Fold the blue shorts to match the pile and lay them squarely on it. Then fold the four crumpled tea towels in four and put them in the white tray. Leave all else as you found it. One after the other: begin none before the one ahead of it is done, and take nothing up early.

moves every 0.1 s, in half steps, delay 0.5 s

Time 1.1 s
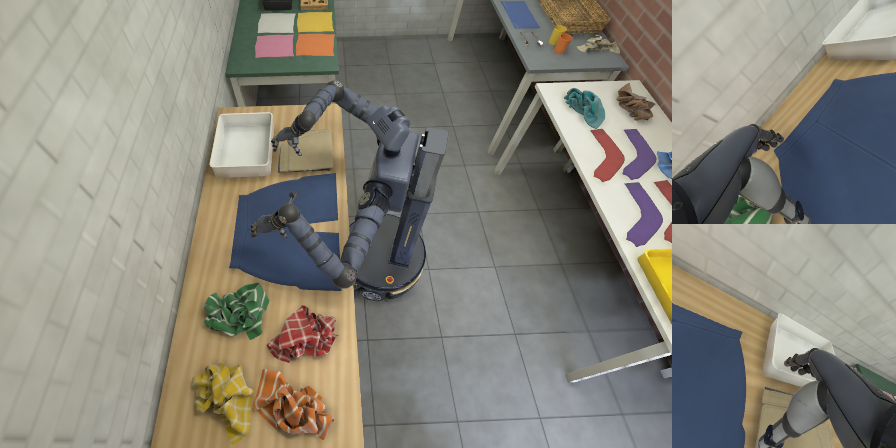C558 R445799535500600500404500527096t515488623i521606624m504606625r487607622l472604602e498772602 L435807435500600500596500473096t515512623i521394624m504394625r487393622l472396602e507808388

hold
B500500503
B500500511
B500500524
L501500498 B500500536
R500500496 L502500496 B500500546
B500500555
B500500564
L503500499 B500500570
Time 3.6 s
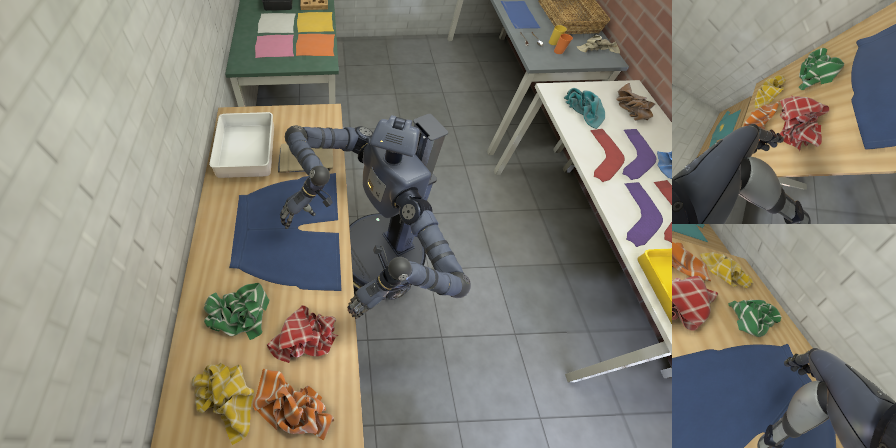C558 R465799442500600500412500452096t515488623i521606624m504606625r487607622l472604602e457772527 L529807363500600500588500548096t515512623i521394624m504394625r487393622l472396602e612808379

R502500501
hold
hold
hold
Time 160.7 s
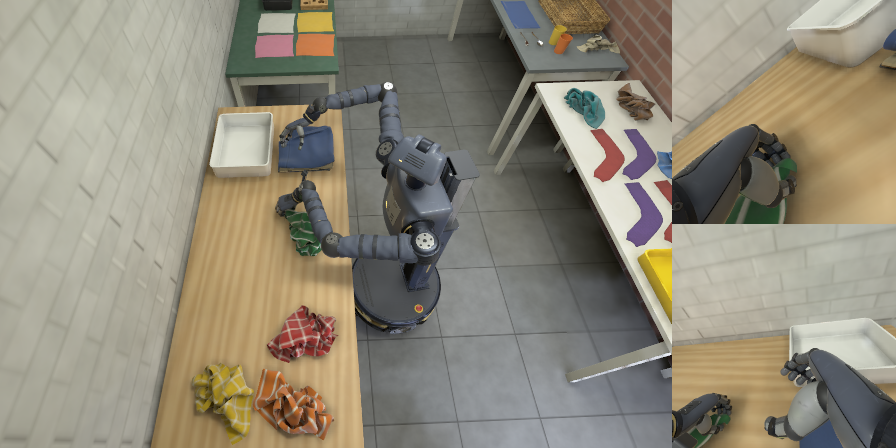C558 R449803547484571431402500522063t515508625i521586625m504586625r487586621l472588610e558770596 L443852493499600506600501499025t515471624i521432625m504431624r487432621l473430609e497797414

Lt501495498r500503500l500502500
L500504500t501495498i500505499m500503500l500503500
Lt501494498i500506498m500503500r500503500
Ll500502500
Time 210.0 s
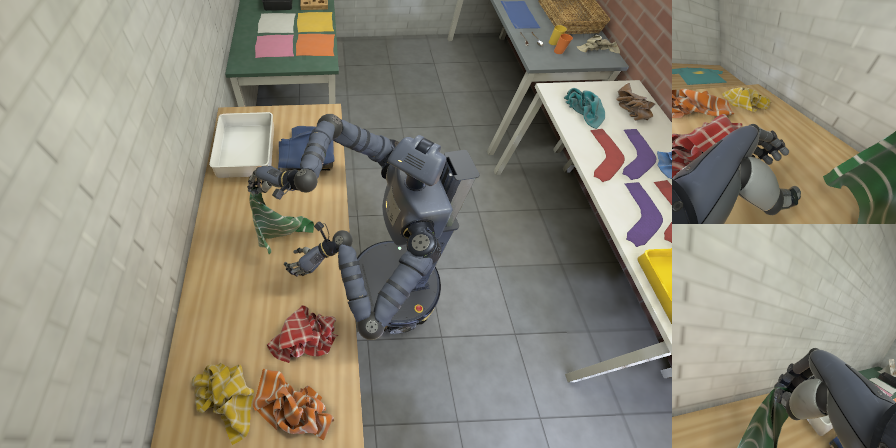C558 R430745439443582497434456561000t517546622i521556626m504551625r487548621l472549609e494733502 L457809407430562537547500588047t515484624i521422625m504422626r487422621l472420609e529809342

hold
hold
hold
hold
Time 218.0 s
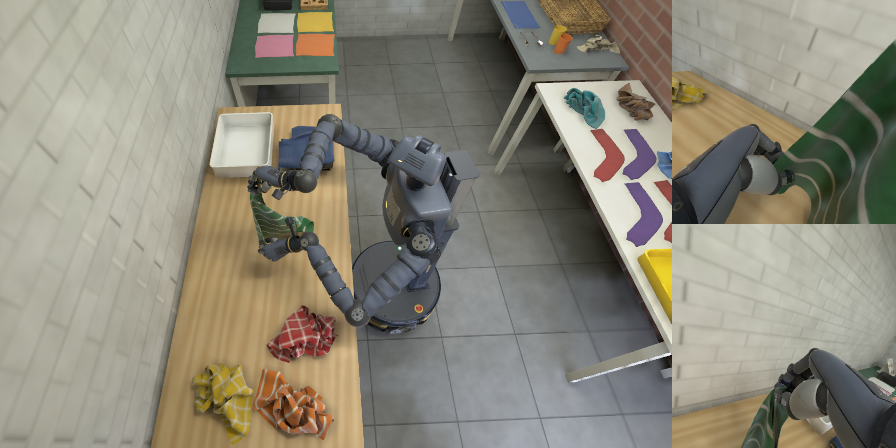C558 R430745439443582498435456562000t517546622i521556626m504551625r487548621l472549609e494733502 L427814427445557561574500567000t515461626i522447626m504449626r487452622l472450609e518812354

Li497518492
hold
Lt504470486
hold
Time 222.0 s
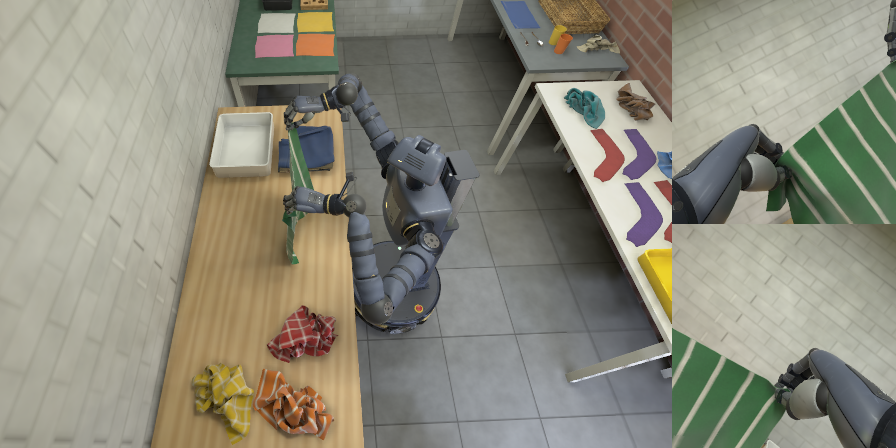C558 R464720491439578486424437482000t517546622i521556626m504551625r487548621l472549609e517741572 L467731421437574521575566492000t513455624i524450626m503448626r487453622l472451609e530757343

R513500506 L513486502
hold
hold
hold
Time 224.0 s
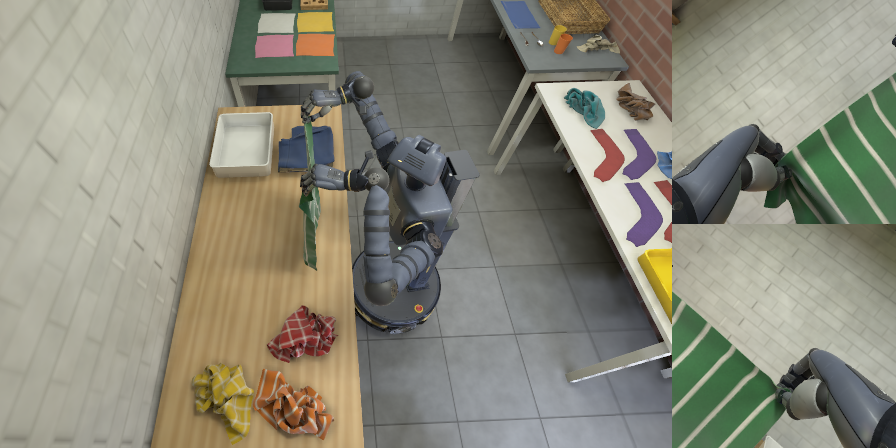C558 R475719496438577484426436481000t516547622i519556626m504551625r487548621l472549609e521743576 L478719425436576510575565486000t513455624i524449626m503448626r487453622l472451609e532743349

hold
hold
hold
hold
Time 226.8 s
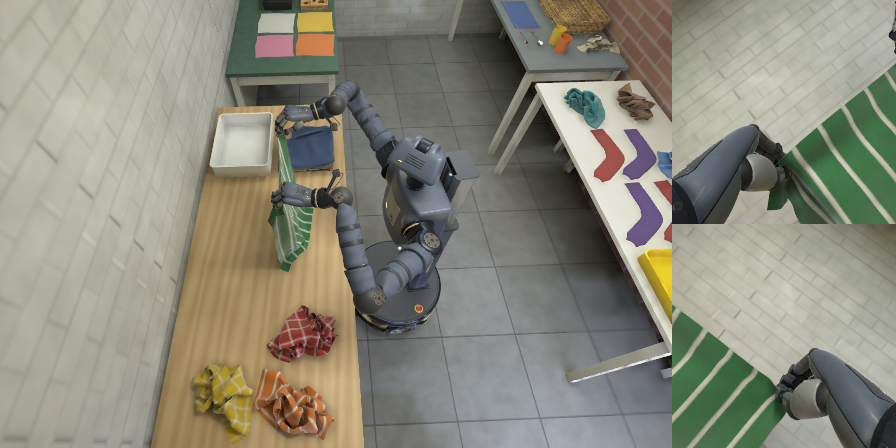C558 R446737495434574483429432482000t516547622i519556626m504551625r487548621l472549609e514754578 L450741424433574511573568488000t513455624i524450626m503448627r487453622l472451609e523760347

R453546501 L455546496501500503500e494526499
R453546501501500503500 L457546496
R451548500 L457548496
R451550500e487516496 L457550496
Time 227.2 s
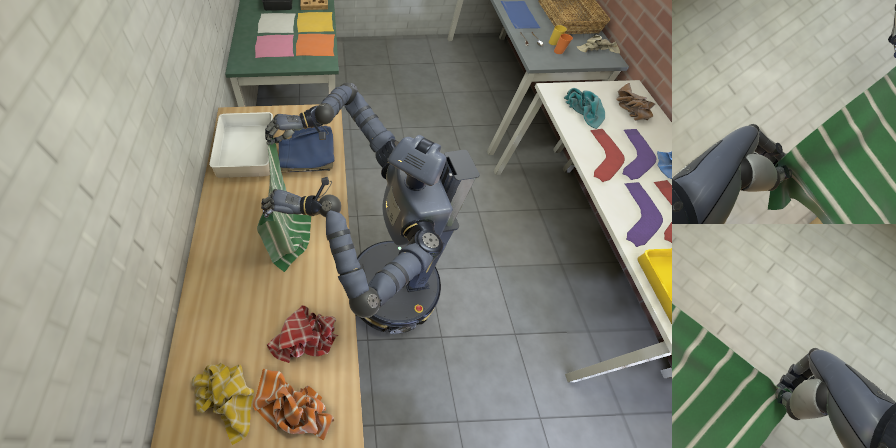C558 R436747494433572483430431482000t516547622i519556626m504551625r487548621l472549609e511759578 L440750423432573512572569488000t513455624i524450626m503448626r487453622l472451609e520767347

R453550501e487512494 L455550496501500503500
R453550501499502502500e486514493 L456550494
R453548501 L458550495
R453550501 L457550496
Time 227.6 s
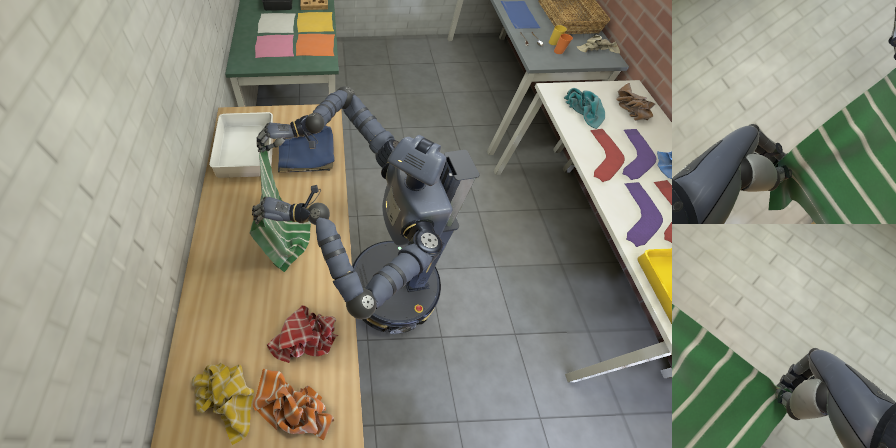C558 R426757494432572483431430482000t516547622i519556626m504551625r487548621l472549609e508763578 L431759423432572512571569488000t513455624i524450626m503448626r487453622l472451609e518772348

R454550502 L455552496
R453550501 L455550496
R453550501 L455550496
R453550501e487514494 L456550494501498503500e488526514
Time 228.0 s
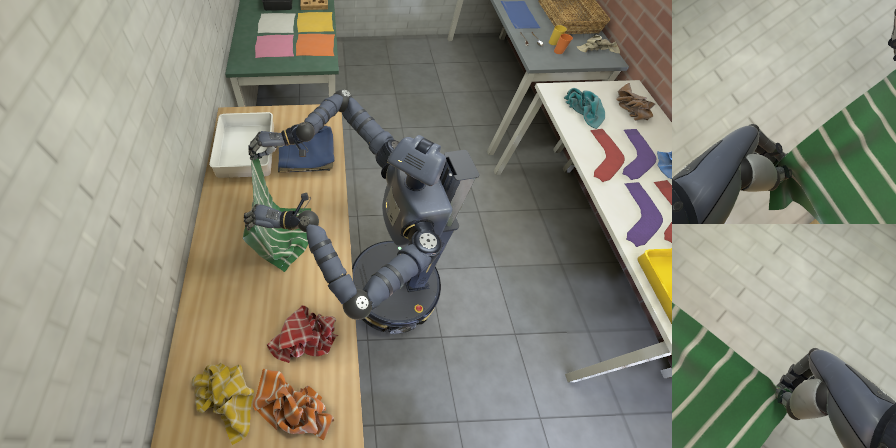C558 R417767493432571483431430482000t516546622i519556626m504551625r487548621l472549609e505766576 L422769423431571512570570488000t513455624i524450626m503448626r487453622l472451609e516778350

R452548503e482516487 L455550496
R452548503e478522482 L455548496
R453550501e479524483 L453550495
R453548501e478522480 L453550495
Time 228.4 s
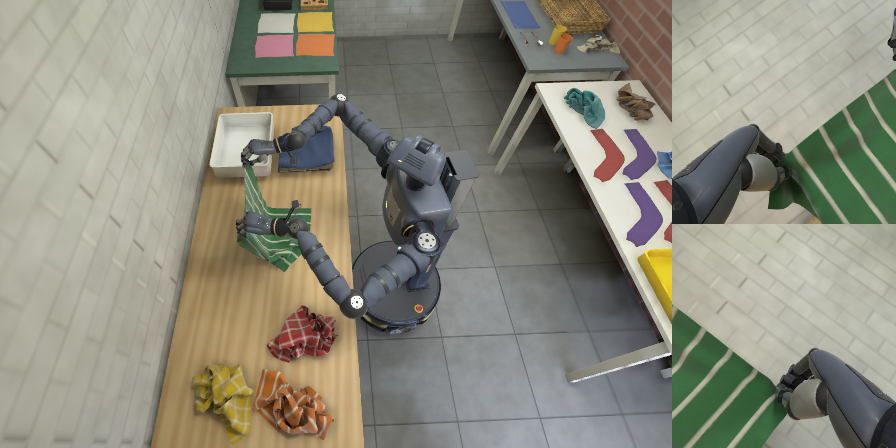C558 R408775493432571482431430482000t516546622i519556626m504551625r487548621l472549609e501770573 L414778422431571512570570488000t513455624i524450626m503448626r487453622l472451609e513784353

R451548500e478520478 L453550495
R450548502 L455550496
R452548503 L455550496
R453548501 L453550495
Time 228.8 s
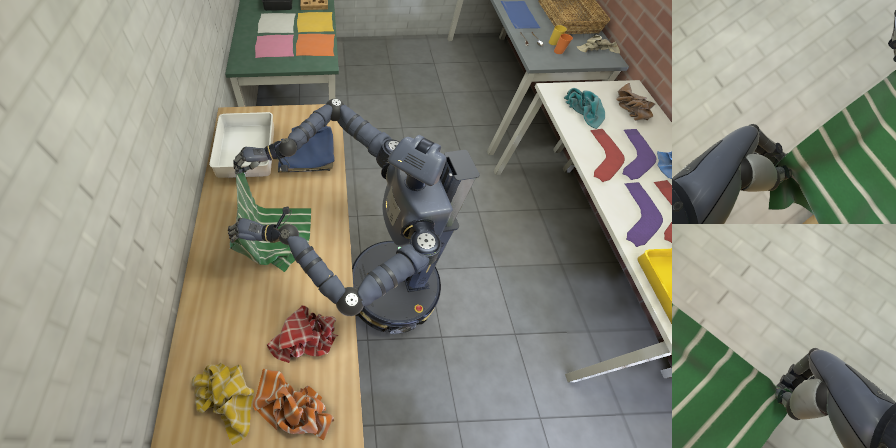C558 R399786493432571482431430482000t516546622i519556626m504551625r487548621l472549609e497774570 L404788422430571512570571489000t513455624i524450626m503448626r487453622l472451609e510789358

R454546502 L456548494
R463538502 L465542494
R472528502 L473530496
R485516504 L487516496500500500500
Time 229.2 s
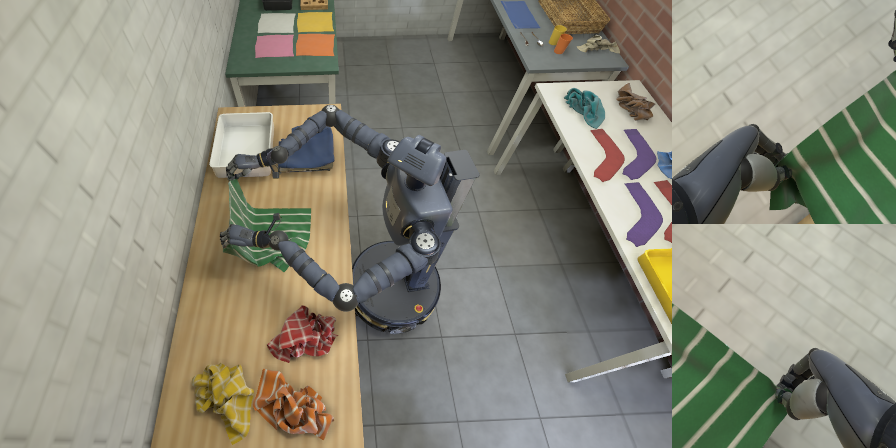C558 R389795492432571482431430482000t516546622i519556626m504551625r487548621l472549609e492778564 L394798422430571512570571489000t513455624i524450626m503448626r487453622l472451609e506794364

hold
hold
hold
hold
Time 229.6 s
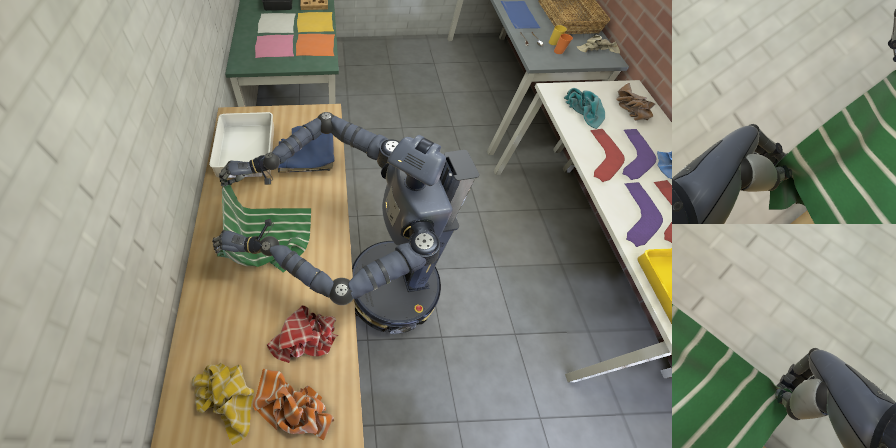C558 R380804492432571482431430482000t516546622i519556626m504551625r487548621l472549609e488783560 L385807421430571512570571489000t513455624i524450626m503448626r487453622l472451609e504797370

hold
hold
hold
hold
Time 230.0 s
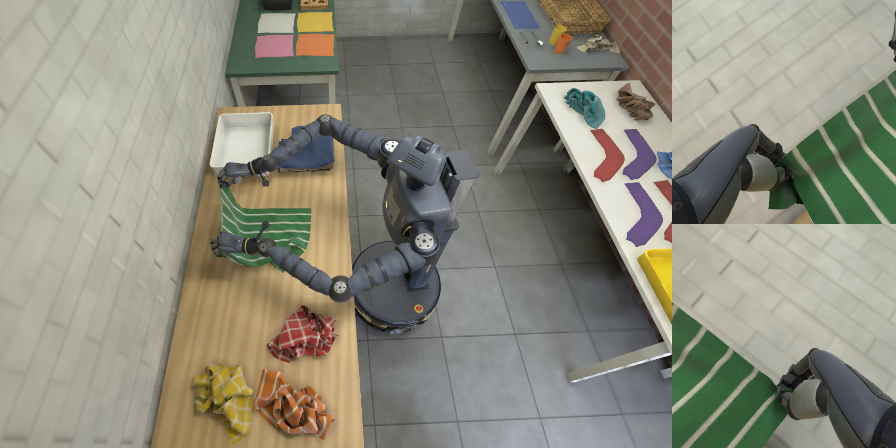C558 R379805492432571482431429482000t516546622i519556626m504551625r487548621l472549609e488783559 L385807421430571512570571489000t513455624i524450626m503448626r487453622l472451609e503797371

R507488504 L509492496500498500500
R519474503498500499500 L519478498498496499500
R534456504e516468521 L532460498496492498500
R544444506498500499500 L540448500496490498500
R547438505499500497500 L544442502496490498500e507466477
R547442503499498497500 L545444500495490497500
R547442503499498497500 L547444501495488497500
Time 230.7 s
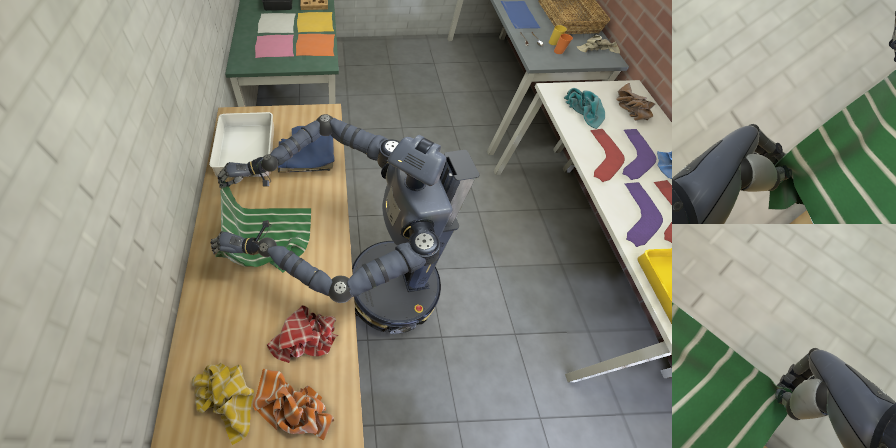C558 R381802492432571482431430482000t516546622i518556626m504551625r487548621l472549609e489782561 L386805421430571510570571489000t513455624i524450626m503448626r487453622l472451609e504797369

R549442504499498497500 L546444503496488498500
R549442504499498497500e527466522 L546442503496490498500
R550442503497498496500e526468520 L547442503495490497500
R550442503e528472521 L548444502495490497500
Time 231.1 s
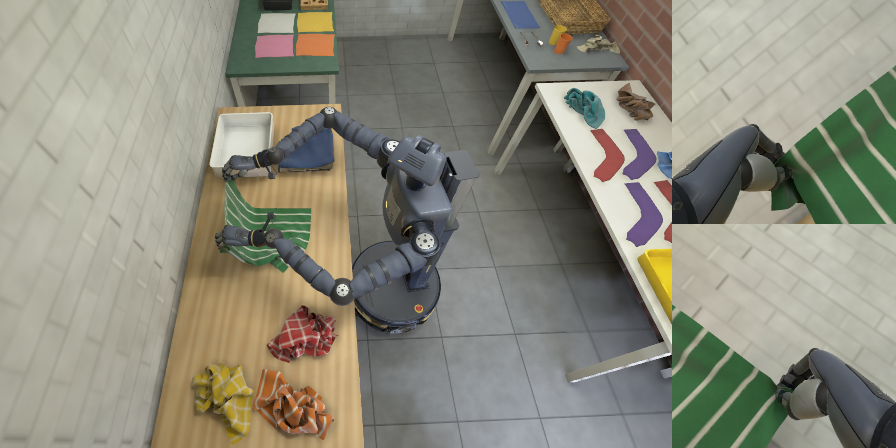C558 R390790492433571480431430482000t516546622i518556626m504551625r487548621l472549609e494775566 L395793422430572503572569493000t513455624i524450626m503448626r487453622l472451609e505790365

R552442503499500497500 L548446502495490497500
R552442503499498497500 L547444503494488499500
R552444503499498497500 L549444504496488500500e504456502
R552444503499498497500 L549444504496490498500e502458505
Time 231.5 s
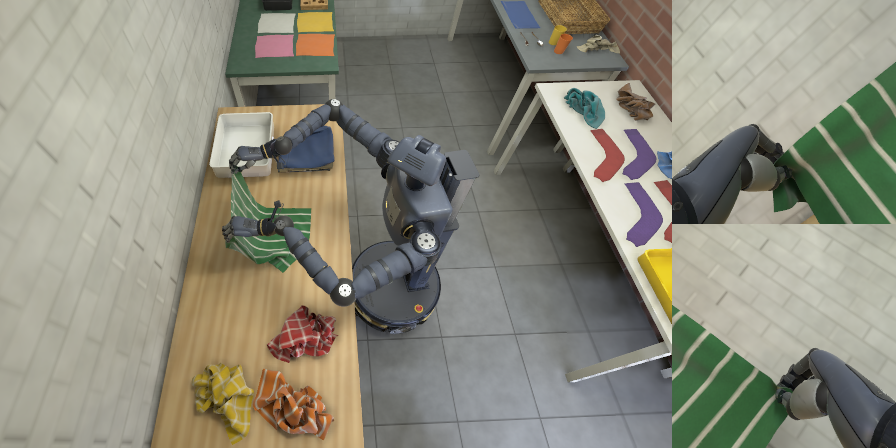C558 R400779493434572479430431482000t516546622i518556626m504551625r487548621l472549609e500768571 L404783422431573496573569496000t513455624i524449626m503448626r487453622l472451609e506784363

R553444502499498497500 L550444503495490497500e504456504
R554444500499498497500 L550446503495490497500e503458508
R553444502500498496500 L550446503494490495500e504456509
R551442501501500494500 L550444503494492495500
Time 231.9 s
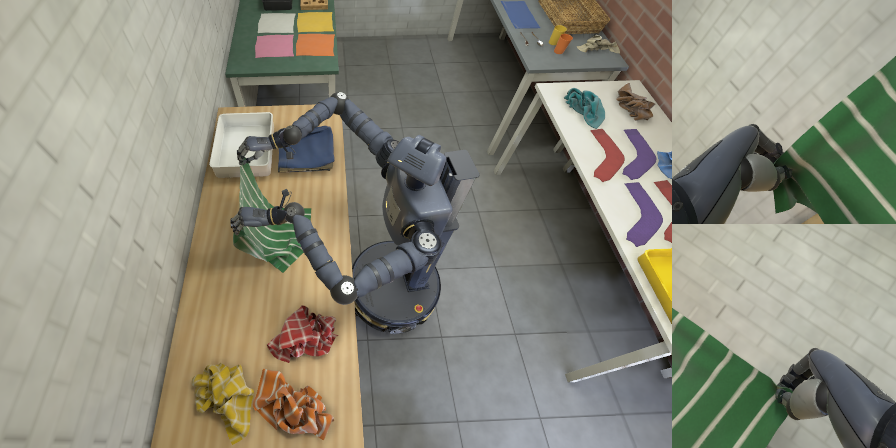C558 R411767493435573477429432482000t516546622i518556626m504551625r487548621l472549609e505764575 L414771422433573487573568500000t513455624i524449626m503448626r487453622l472451609e507776363

R551444501501500494500 L551444505494494495500
R551442501500500496500 L552442503494496495500
R551442501500500496500 L550442503492496494500
R554442500503500495500e517468497 L550442503492494494500
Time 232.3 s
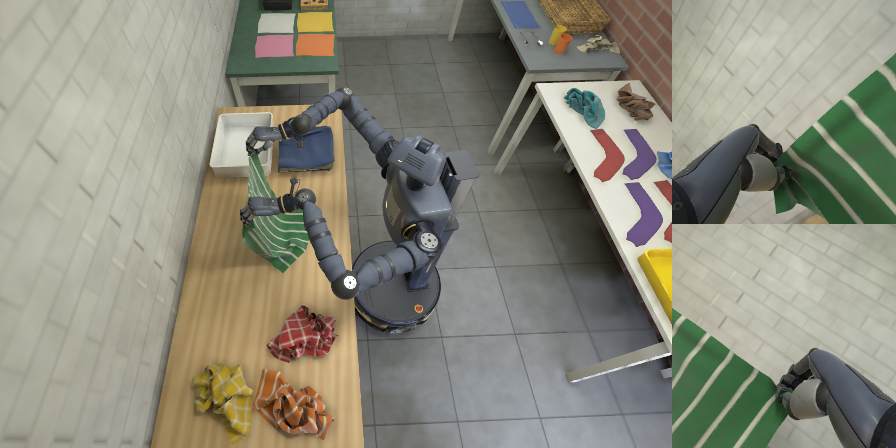C558 R422755494437574475428433482000t516546622i518556626m504551625r487548621l472549609e510760577 L425759423435573480574567503000t513455624i524449626m503448626r487453622l472451609e507767364

R554444500503500495500 L552444503494494495500
R555446501503500495500 L555446503494494495500
R555450501501500494500 L557448502492494494500
R557452502501500494500 L559452503492494494500e525444512
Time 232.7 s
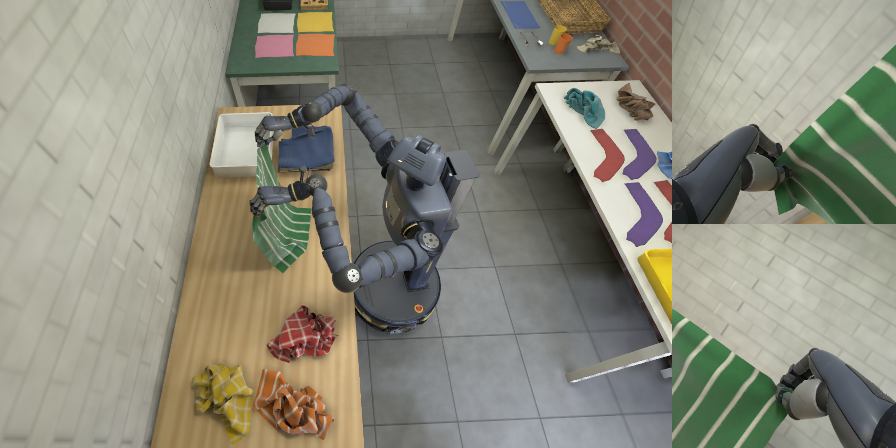C558 R433743494440576476426435482000t516547622i518556626m504551625r487548621l472549609e512755577 L436747423439575474577564503000t513455624i524449626m503448626r487453622l472451609e509758367

R562456502503500495500 L563456504492494494500e538432508
R566462502503500495500 L565462503493494492500e549428504
R571466502502500492500 L570468503493494492500e554430504
R571472502501500489500 L570472503494496490500e556434503
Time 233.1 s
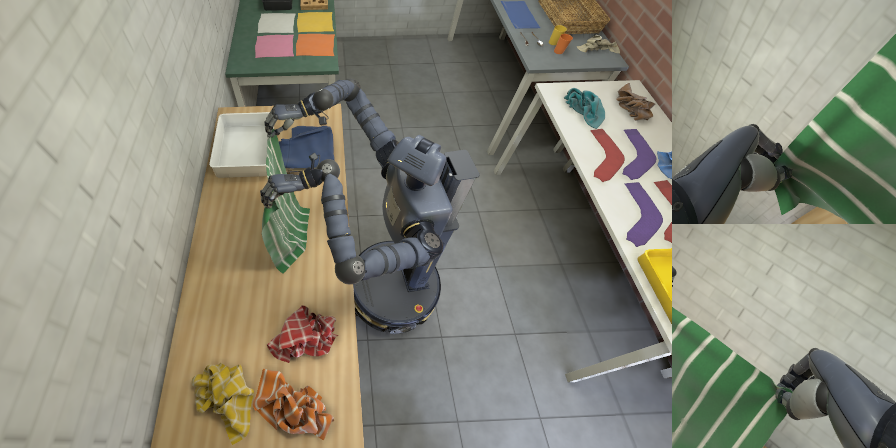C558 R447730495443579477423439481000t516547622i518556626m504552625r487548621l472549609e516749576 L449734424444576466580560503000t513455624i524449626m503448626r487453622l472451609e512748370

R569478501504500488500 L568478503495496488500e558440504
R557486502503500490500 L557486502496496489500e552452503
R542492501502500492500 L542490501497498492500e541466503
R521498499 L522494500e523482503
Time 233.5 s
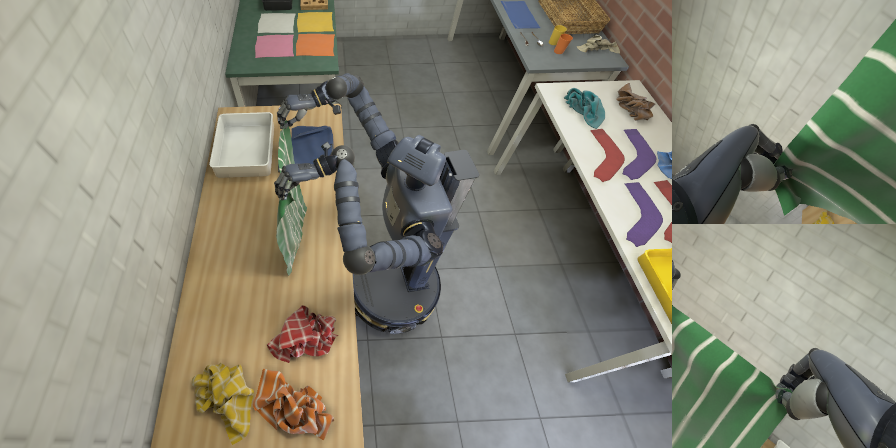C558 R459723495446581478421442480000t516547622i518556626m504552625r487548621l472549609e519744576 L461727424449576461582557503000t513455624i524449626m503448626r487453622l472451609e521734371

Le508494502
R498500499
hold
hold
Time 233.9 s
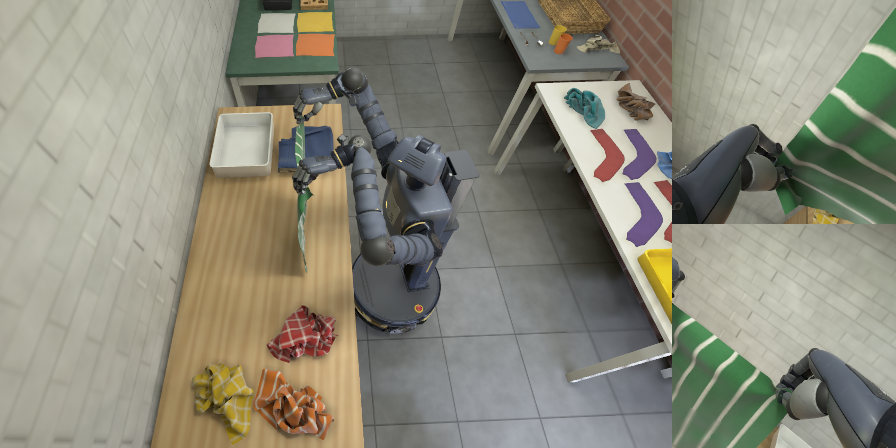C558 R473719496453586479417449480000t516547622i518556626m504552625r487548621l472549609e522740575 L476722425455578456586551503000t513455624i524449626m503448626r487453622l472451609e532723372

L502500501
hold
hold
hold
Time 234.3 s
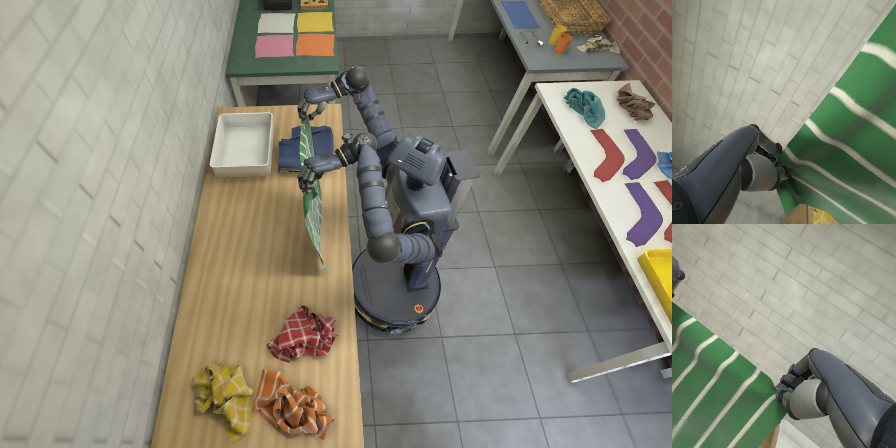C558 R474719496453586479416450480000t516547622i518556626m504552625r487548621l472549609e523739575 L476722425456579456586550503000t513455624i524449626m503448626r487453622l472451609e533723372

R500500500
hold
hold
hold
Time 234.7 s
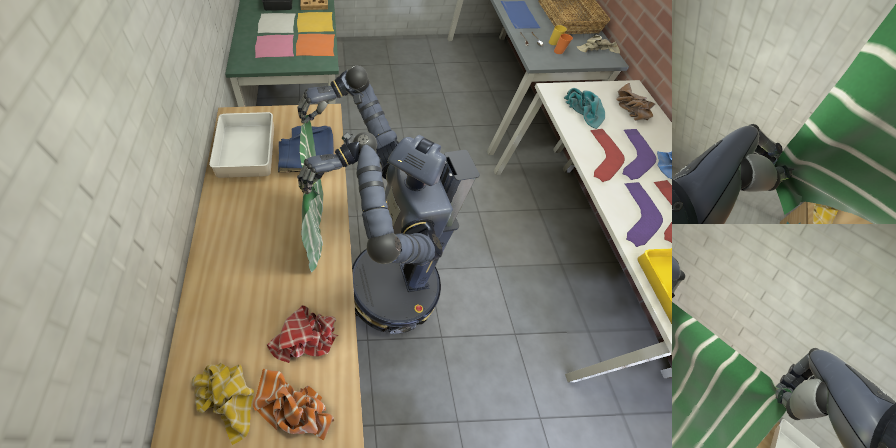C558 R474718496453586479416449480000t516547622i518556626m504552625r487548621l472549609e523739575 L477722425456579457586550503000t513455624i524449626m503448626r487453622l472451609e533723372

hold
hold
hold
hold
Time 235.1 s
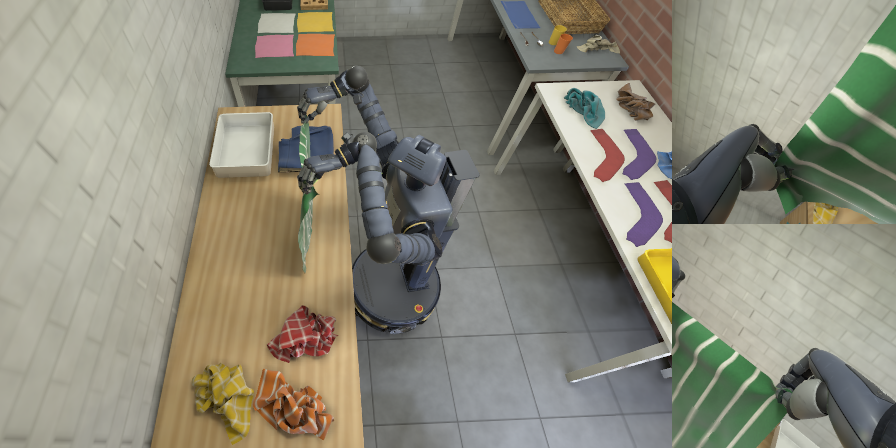C558 R474719496453586479416449480000t516547622i518556626m504552625r487548621l472549609e523739575 L476722425456579457586550503000t513455624i524449626m503448626r487453622l472451609e533723372

hold
hold
hold
hold
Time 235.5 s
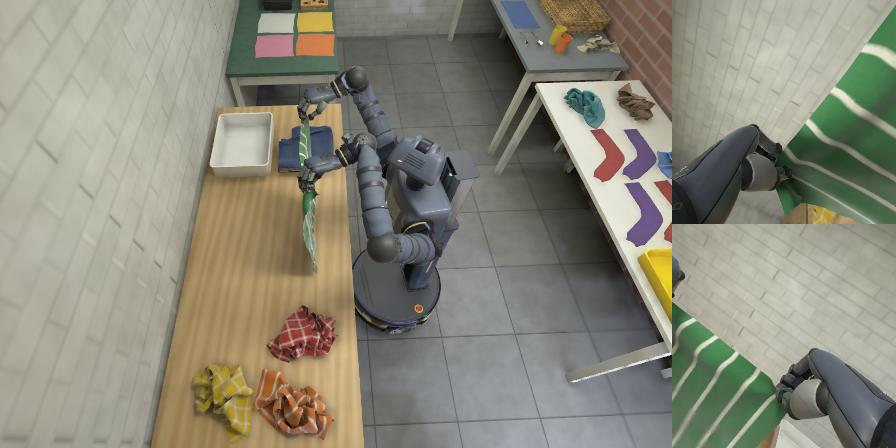C558 R474719496453586479416449480000t516547622i518556626m504552625r487548621l472549609e523739575 L476722425456579457586550503000t513455624i524449626m503448626r487453622l472451609e533723372

hold
hold
hold
hold
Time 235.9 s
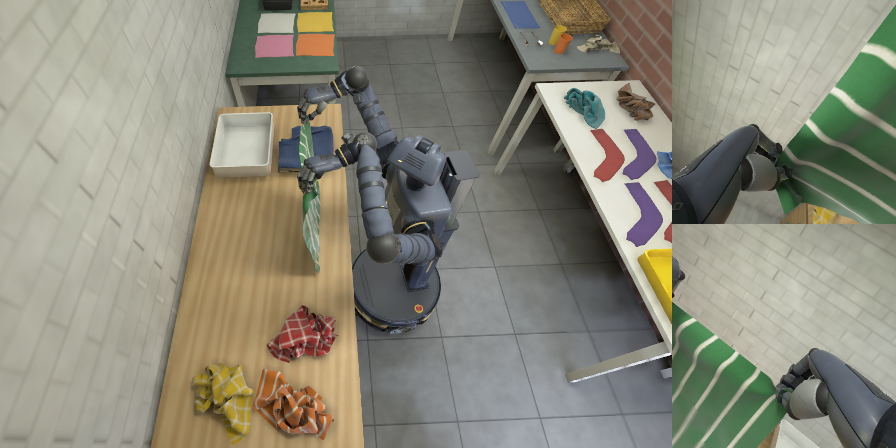C558 R474719496453586479416449480000t516547622i518556626m504552625r487548621l472549609e523739575 L476722425456579457586550503000t513455624i524449626m503448626r487453622l472451609e533723372

R489506499 L489506499e504496500
R476514499501498503500 L476514499499498502500
R458522499 L461524498
R446528500 L449530499498500504500
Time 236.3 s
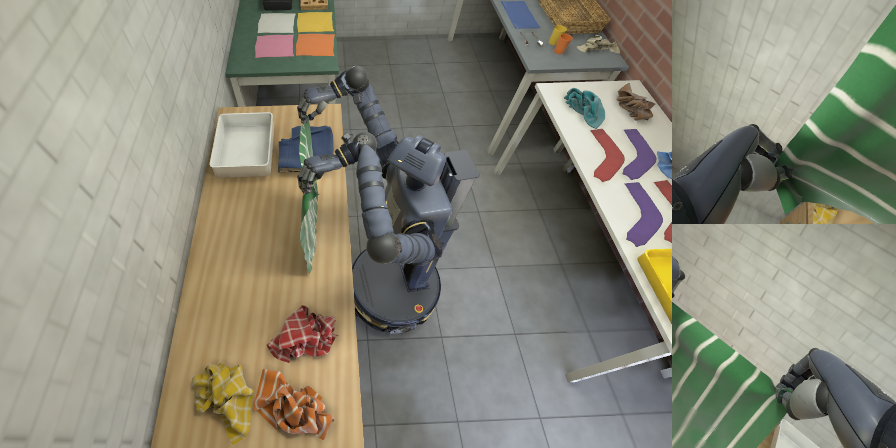C558 R474719496453586479416449480000t516547622i518556626m504552625r487548621l472549609e523739575 L476722425456579457586550503000t513455624i524449626m503448626r487453622l472451609e533723372

R443530498498500504500e490518506 L442530496500500504500
R443528498499500506500 L444530497500500504500
R445524499499500506500 L445526497499500506500
R443522498499500506500 L443522498499500506500e481514502
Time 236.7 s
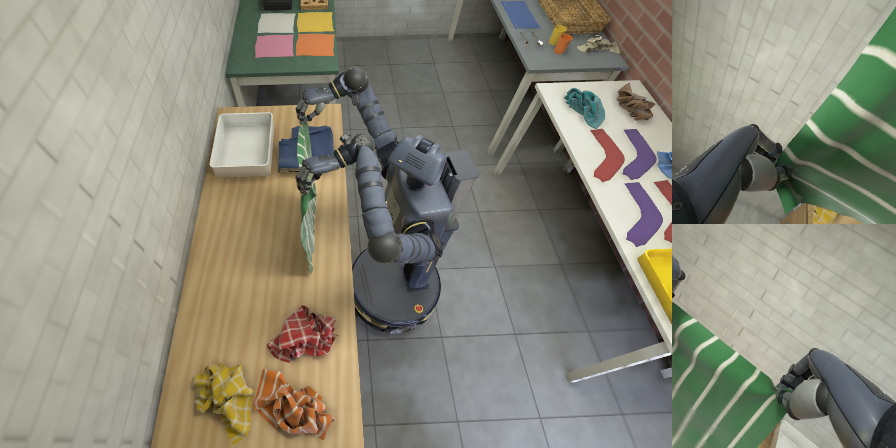C558 R471720495452585479417448479000t516547622i518556626m504552625r487548621l472549609e521741575 L473724425456578456586551504000t513455624i524449626m503448626r487453622l472451609e532723372

R441522497497500505500 L439524497499500506500e482514505
R441524497497500505500 L441524497499500506500
R443526498499500506500 L443526498499500506500
R445528499499500506500 L445526497501500507500
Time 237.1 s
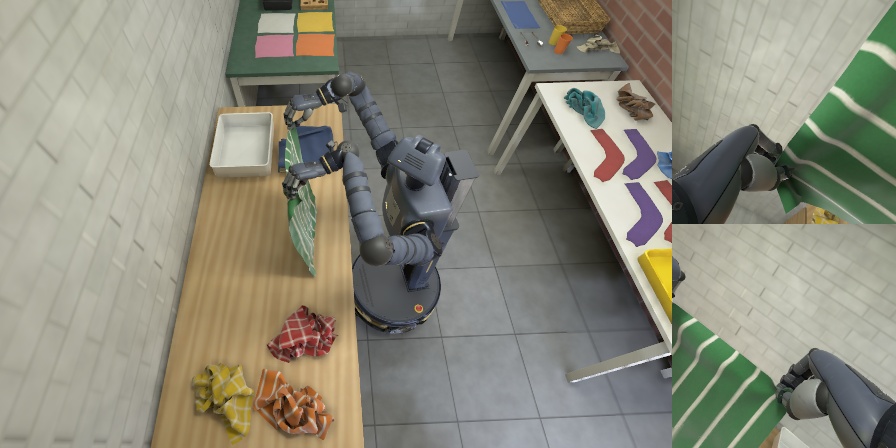C558 R457727495450584479418446479000t516547622i518556626m504552625r487548621l472549609e518745576 L460731424453576455584554504000t513455624i524449626m503448626r487453622l472451609e527728372

R446530500497500505500 L450530497
R449534499497500505500e490516502 L452534498500502504500
R452540498500500504500e490516502 L454538497499502506500
R454544497500500504500e488518501 L457542496499500506500
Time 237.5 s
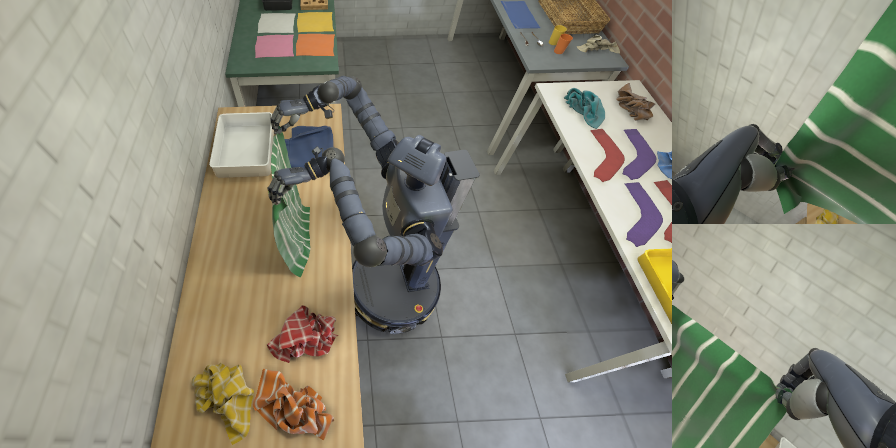C558 R445732494447582478420443479000t516547622i518556626m504552625r487548621l472549609e514749575 L448736424451574455582557504000t513455624i524449626m503448626r487453622l472451609e522731373

R456546498498500504500e488520501 L459542497500500504500
R458546499497500505500 L461542498500500504500
R458546499499500506500 L462544499500500504500e484522505
R459546497 L461546498499500506500e483522507
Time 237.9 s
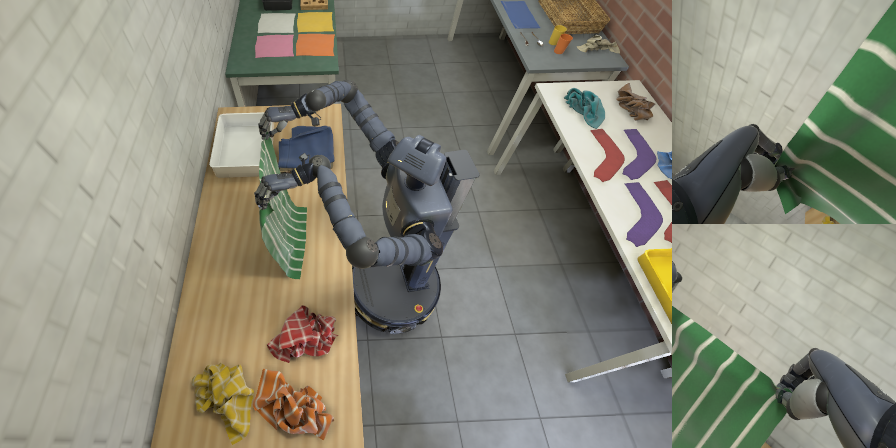C558 R434738494444580477423440480000t516547622i518556626m504552625r487548621l472549609e511752575 L437743423448573455580560503000t513455624i524449626m503448626r487453622l472451609e517736374

R457546496500500504500 L461544498e481524506
R456546498497500505500 L461544498500500504500e480526508
R458548499 L461544498500500504500
R458546499498500504500 L461546498500500504500
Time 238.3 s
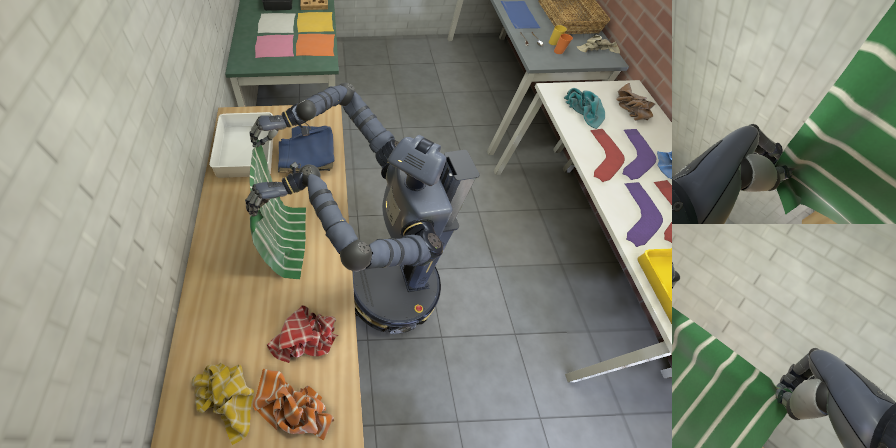C558 R423750494441577476425437480000t516547622i518556626m504551625r487548621l472549609e509757575 L427753423445571455578562503000t513455624i524449626m503448626r487453622l472451609e513742375

R458546499500500504500 L461546498500500504500
R458548499500500504500 L459548497500500504500
R458548499500500504500 L461548498500500504500
R458548499500500504500 L461548498500500504500e483528516
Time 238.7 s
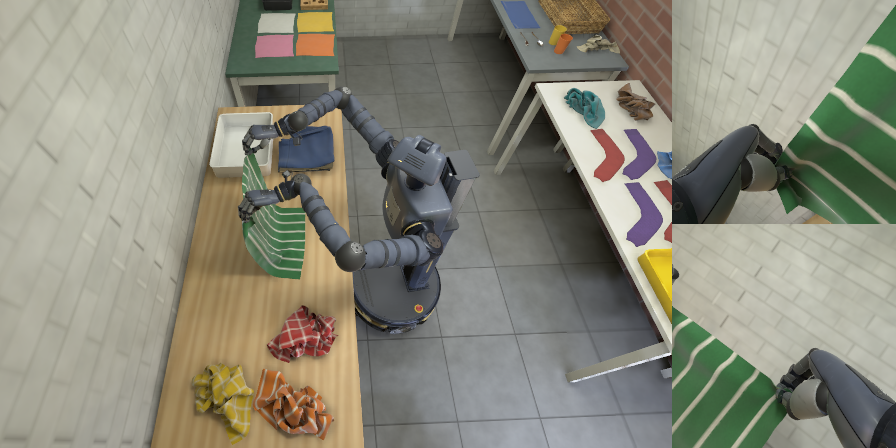C558 R414760493439576475426435481000t516547622i518556626m504551625r487548621l472549609e505761574 L418763422443569455576565503000t513455624i524449626m503448626r487453622l472451609e509747377

R461548498498500504500 L461548498500500504500e486526515
R461548498498500504500 L461546498500500504500
R458548499498500504500 L462548496
R458548499e481520484 L461546498499502502500
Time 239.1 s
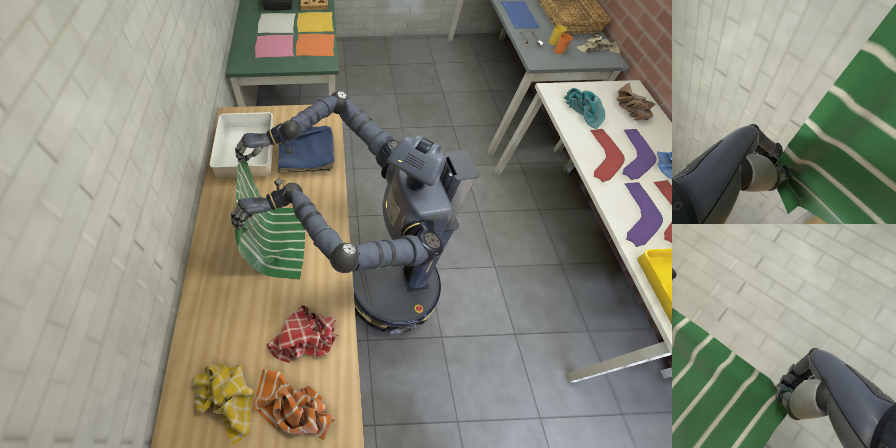C558 R405769493438574475428433481000t516547622i518556626m504551625r487548621l472549609e501766572 L410772422441567455574567503000t513455624i524449626m503448626r487453622l472451609e505754379

R458546499499500502500e480518481 L459546497
R458546499e480526481 L459548497501500503500
R460548500e478526478 L459548497
R458548499501502503500e477528475 L458546499499500502500
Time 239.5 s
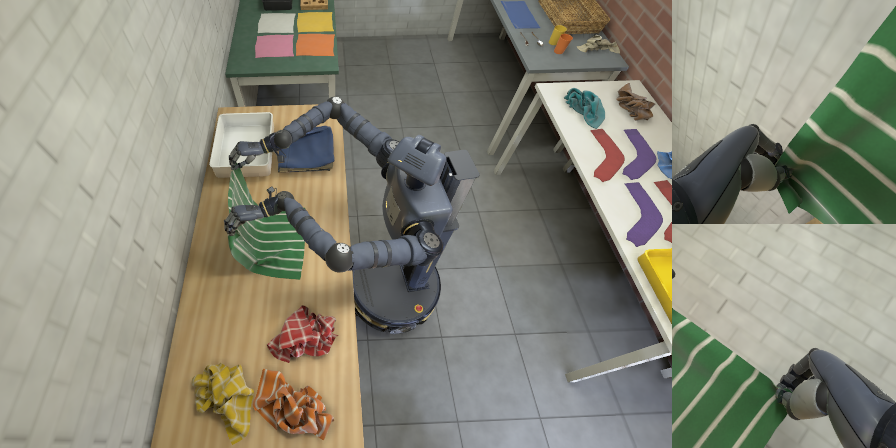C558 R395780492436572474430431481000t516547622i518556626m504551625r487548621l472549609e497771569 L401783422440566455572569503000t513455624i524449626m503448626r487453622l472451609e501761383

R458546499 L459546497499500502500
R461544498499500502500 L461546498
R469536500 L469538500
R478526500 L478526500e496534522
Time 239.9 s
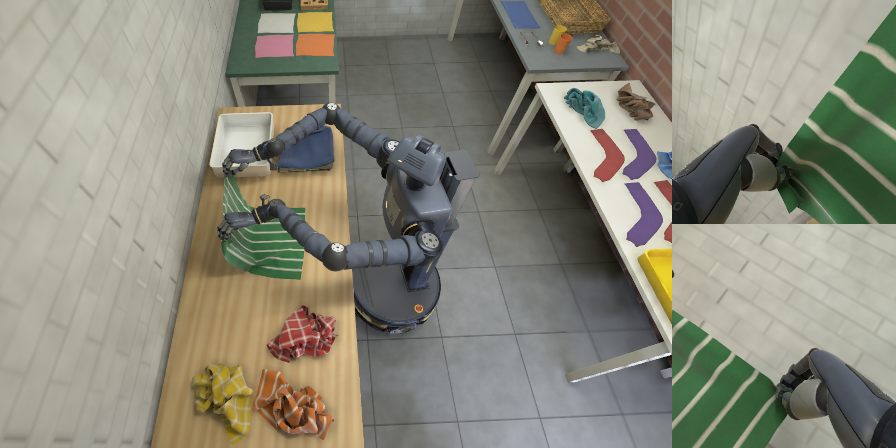C558 R387789492435572474430431482000t516547622i518556626m504551625r487548621l472549609e493776565 L393792421439565455572570503000t513455624i524449626m503448626r487453622l472451609e498769388

R489512499 L489512499e497524510
hold
L501498498
hold
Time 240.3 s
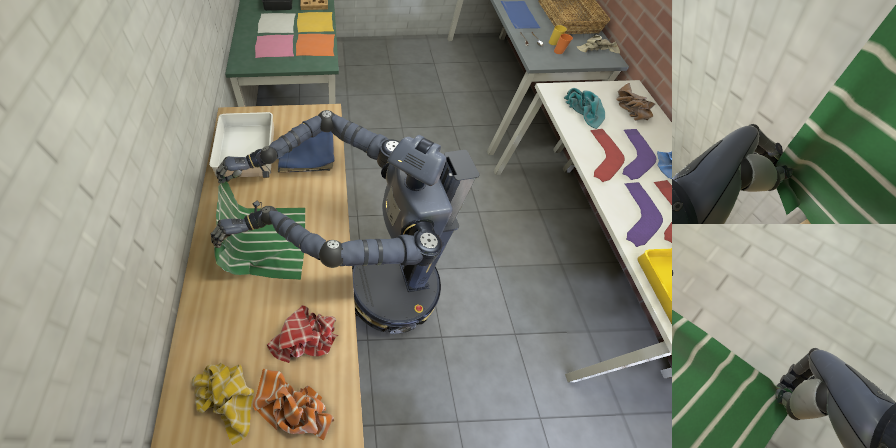C558 R378800492435571474431430482000t516546622i518556626m504551625r487548621l472549609e488782560 L383803421439565455572570503000t513455624i524449626m503448626r487453622l472451609e496777396

hold
hold
hold
hold
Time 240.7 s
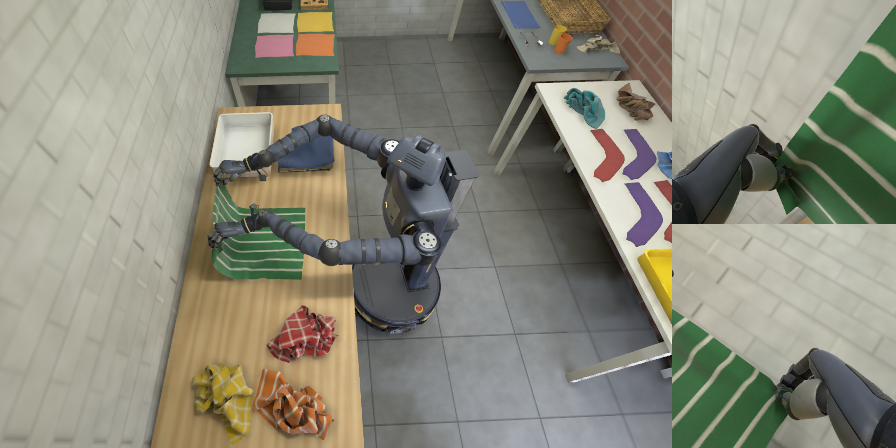C558 R376802492434571474431430482000t516546622i518556626m504551625r487548621l472549609e488783558 L382805421438565455571570503000t513455624i524449626m503448626r487453622l472451609e496780397

hold
R513498500 L510500498
R530500499 L521502497
R547502496501500498500 L536504495501500498500
R558502495502500496500 L545508495
R565506495e526496533 L549512495500500496500
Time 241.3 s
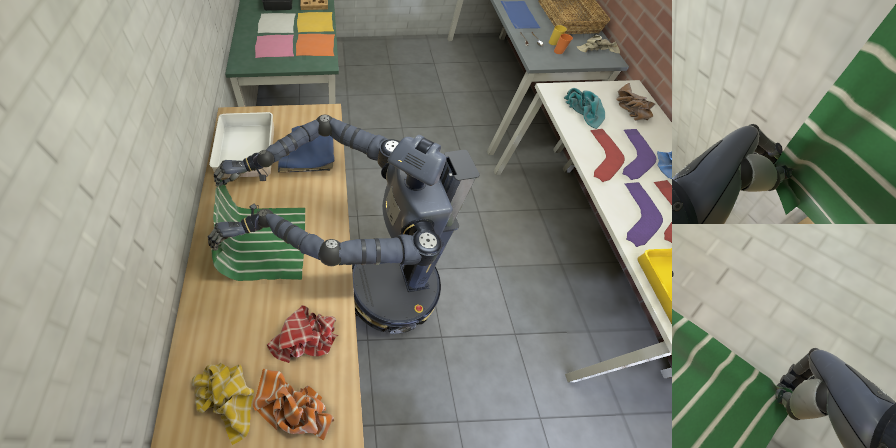C558 R376802492434571474431430482000t516546622i518556626m504551625r487548621l472549609e488783558 L382805421438565455571570503000t513455624i524449626m503448626r487453622l472451609e496780397

R565508495500500496500 L550514494
R563510495500500496500 L550516494500500496500e511488461
R563510495 L550518494
R561518495501500498500 L549522495
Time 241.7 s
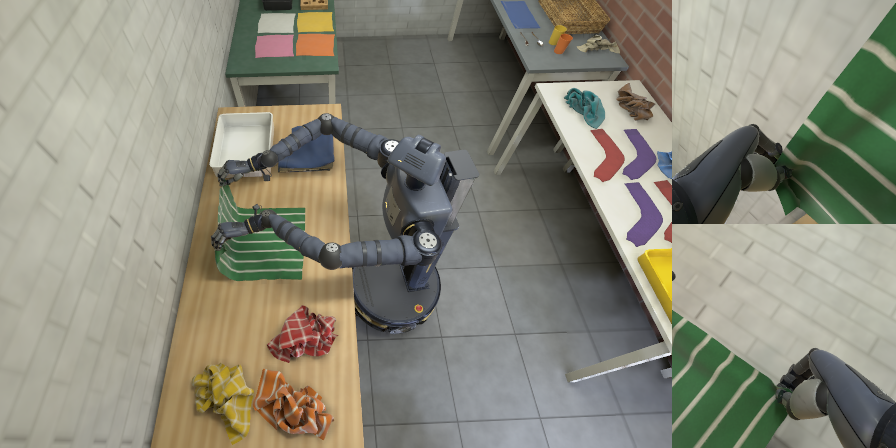C558 R383802491435571474431430482000t516547622i518556626m504551625r487548621l472549609e491784564 L387805420439565455572570503000t513455624i524449626m503448626r487453622l472451609e497779390

R558526495 L549528495
R555534494 L546532494
R552538495 L544534493
R549540495e517510515 L543536495e509506478
